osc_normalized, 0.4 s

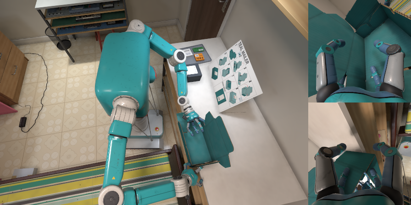R 382 -490 60, 54 31 -78, -57 82 -7, 84, tips 0 -48 123, 48 0 123, 0 49 123, -48 0 123. L 436 -253 64, 42 -89 -18, -91 -41 -6, 88, tips 0 50 123, 51 0 123, 0 -51 123, -51 0 124. Base. Camera 165 -542 1014, -1 46 -89, 100 0 -1

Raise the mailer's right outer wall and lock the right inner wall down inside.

[0.005, 0.049, 0.010, 0.010, -0.121, 0.091, -0.31, 0.000, 0.000, 0.000, 0.000, 0.000, 0.000, 0.000, 0.000, 0.000, 0.000, 0.000, 0.000, 0.000, 0.000, 0.000, 0.000, 0.000, 0.000, -0.15, 0.000, 0.000, 0.000, 0.000, 0.000, 0.000, 0.000, 0.000, 0.000, 0.000, 0.000, 0.000, 0.000, 0.000, 0.000]
